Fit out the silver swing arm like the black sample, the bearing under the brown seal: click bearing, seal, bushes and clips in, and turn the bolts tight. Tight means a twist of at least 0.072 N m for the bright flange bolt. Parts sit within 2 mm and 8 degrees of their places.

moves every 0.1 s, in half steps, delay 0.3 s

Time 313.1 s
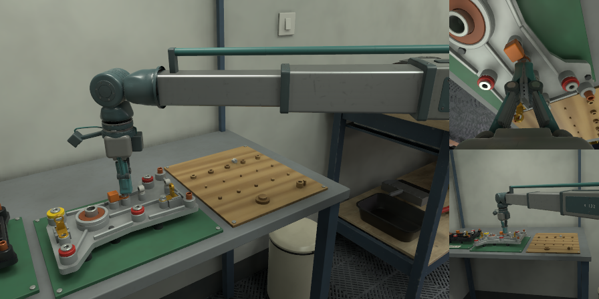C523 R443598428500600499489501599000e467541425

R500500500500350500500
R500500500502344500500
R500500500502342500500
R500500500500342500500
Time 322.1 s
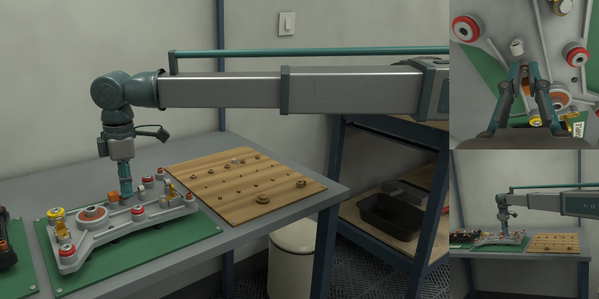C523 R443599428500600500531500405012e468542425

hold
hold
hold
hold
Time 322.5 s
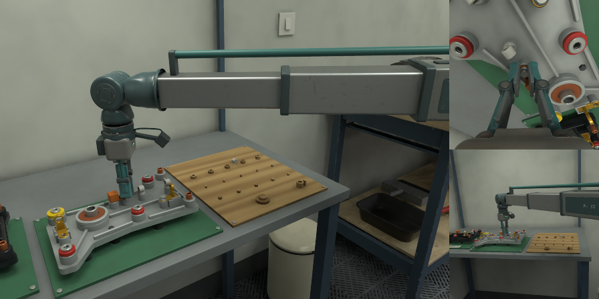C523 R443599428499600500503500400011e468542425

R500504500500502500510
R500504500500502500509
hold
hold
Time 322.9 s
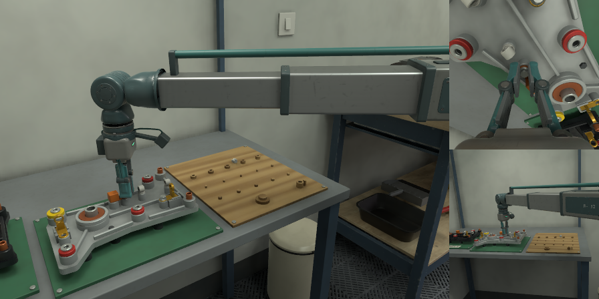C523 R443599428499600500502500400011e468542425

R500498500
R500486500
R502470502
R511442513
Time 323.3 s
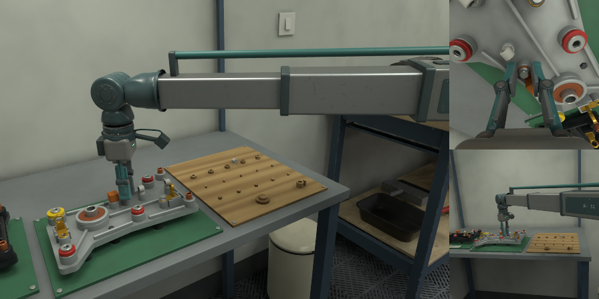C523 R443600428499600500502500400020e468542425

R525424529
R551434560500498498500
R576460589500496498500
R594494611500494500500
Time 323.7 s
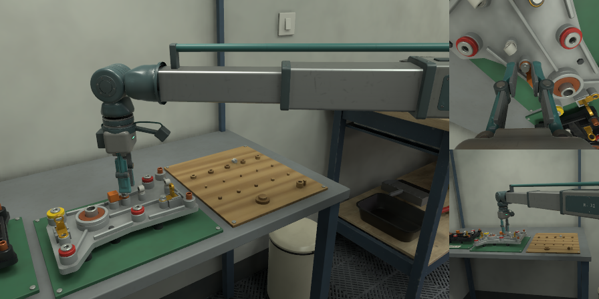C523 R443594429499600500502500400020e468538425

R601516620500494500521
R603530623500494500500
R603536623500494500500
R603538623500494500500
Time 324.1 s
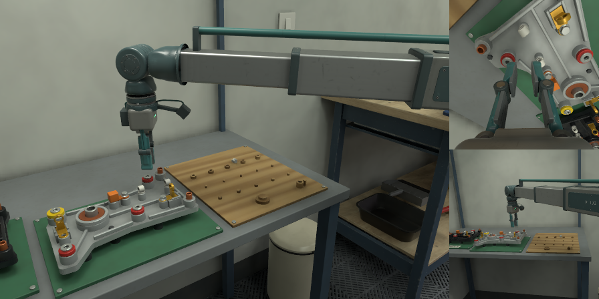C523 R458588446500600500504500400021e482532440

R603536623502494500500
R603536623502494500500
R603538623502494498500
R603538623500494498500
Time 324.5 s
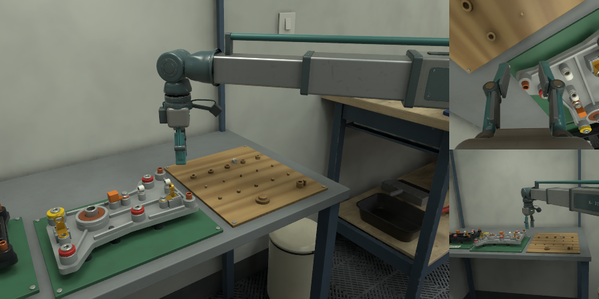C523 R473593463499600499507499400041e495536453

R601536620500494498500
R596532614500494500500
R585530600
R566524576502496500500
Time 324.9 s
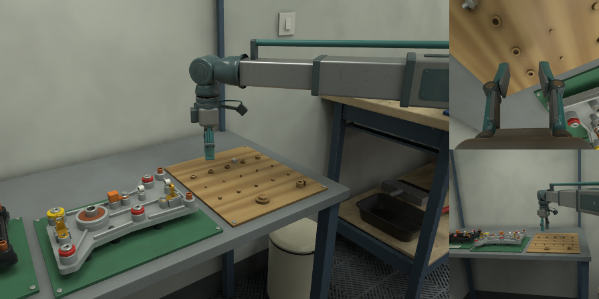C523 R492600485500600500511500401041e514542474

R544516553
R525508529
hold
hold
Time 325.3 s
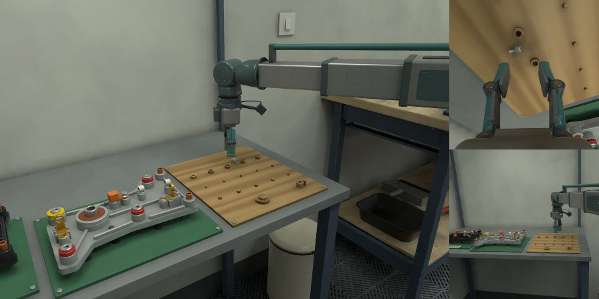C523 R503604499500600500513500401041e523546485

hold
hold
R500512500500498500500
R500524500
R500540500
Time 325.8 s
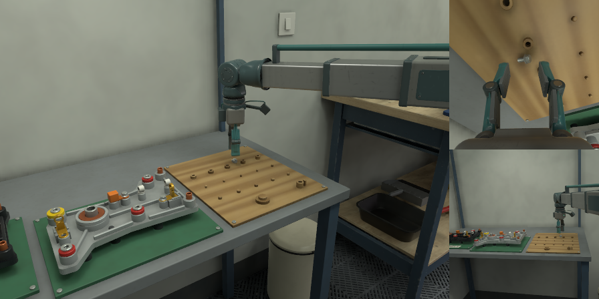C523 R505605501500600500514500401041e526547487

R500546500498498498500
R500540500
R498526500
R500514500500500500500
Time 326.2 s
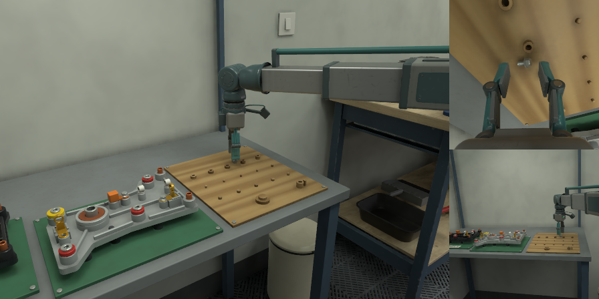C523 R505609501500600500515500401041e526549487

hold
hold
R500500500500500500460
hold
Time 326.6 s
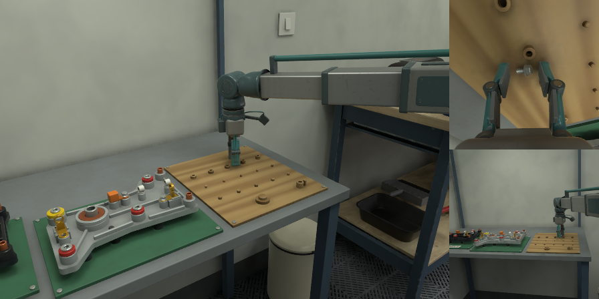C523 R505613501500600500515500401041e526554488

hold
hold
hold
hold
hold
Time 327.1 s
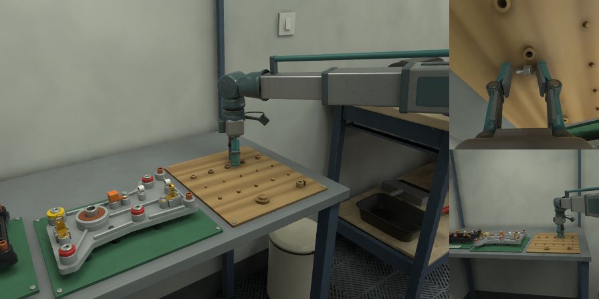C523 R505613501500600500515500401030e526554488

hold
hold
hold
R498488502
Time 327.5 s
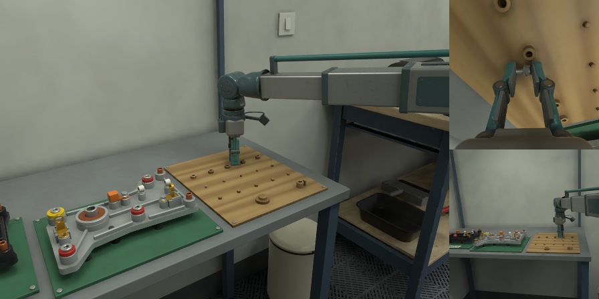C523 R505613501500600500515500401022e526554488

R491474505
R469466521
R446470534
R444494536
R454520529
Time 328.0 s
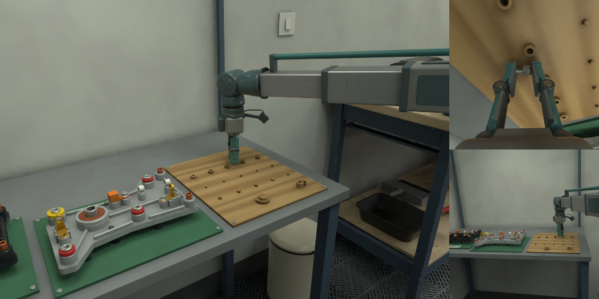C523 R504611502500600500515500401022e525553488

R476532515
R489528507
R498516502
hold
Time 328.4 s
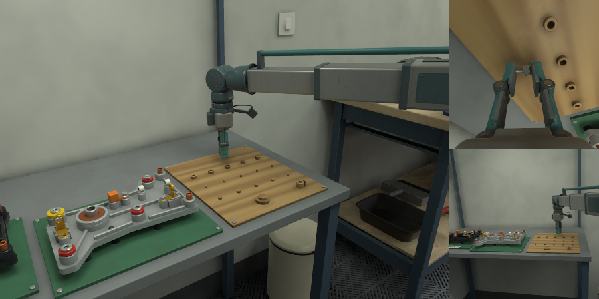C523 R496611507501600499515499401022e517551493

hold
hold
R500500500500500500516
hold
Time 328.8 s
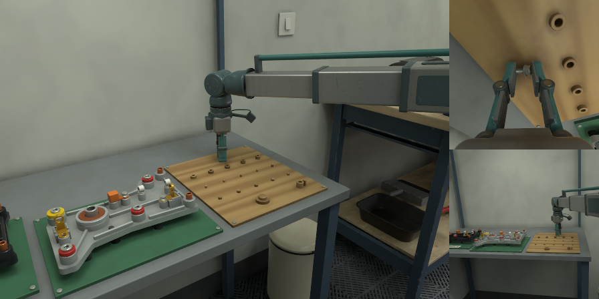C523 R496613507500600500515500401022e516554494

hold
hold
hold
hold
R500498500
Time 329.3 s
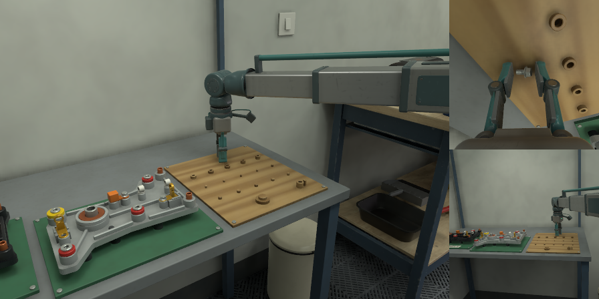C523 R496613507500600500515500401037e516554494

R500488500
R500476500502496502500
R500470500511478505500
R500472498523456509500
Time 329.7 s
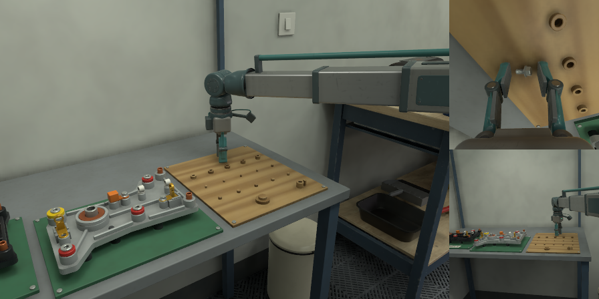C523 R496613507500600500515500401038e516554494

R500480498537432510500
R502486498547418509500
R502490498554410504500
R502490496558408501495
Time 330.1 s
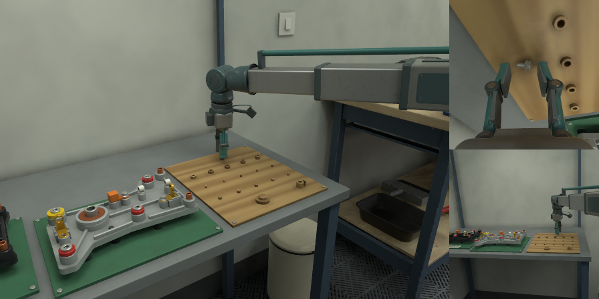C523 R496609507497600507529507405038e518551491

R500490496563408493500
R502490496566412487500
R500490496571416482500
R502490496573420476500
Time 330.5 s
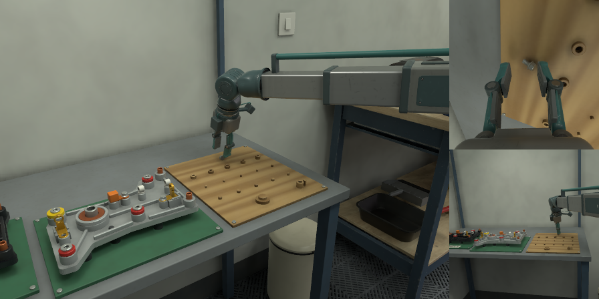C523 R496607507483592535574535442033e527552475

R501488494574422470500
R503490494576428466500
R501490494575436464500
R501492494571446464500
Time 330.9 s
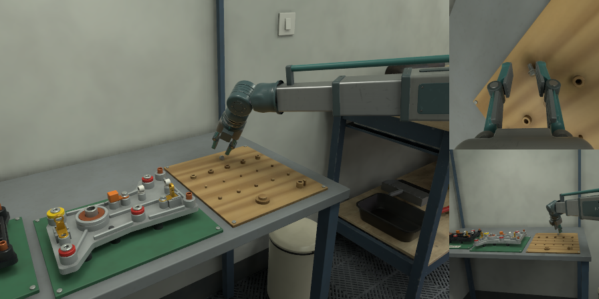C523 R496605506472576559593536498033e534559462

R500492496558460470500
R500494498541472477500
R500496498524484487500
hold
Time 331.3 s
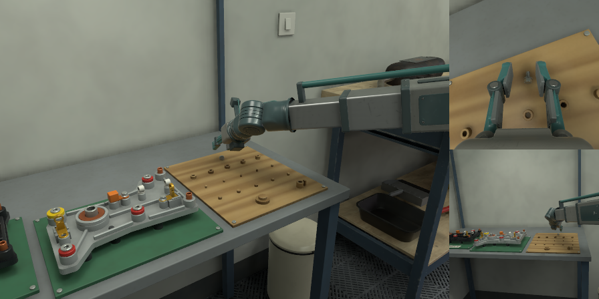C523 R496604506464558573593513535033e539565455

hold
hold
hold
R500512502500504502500
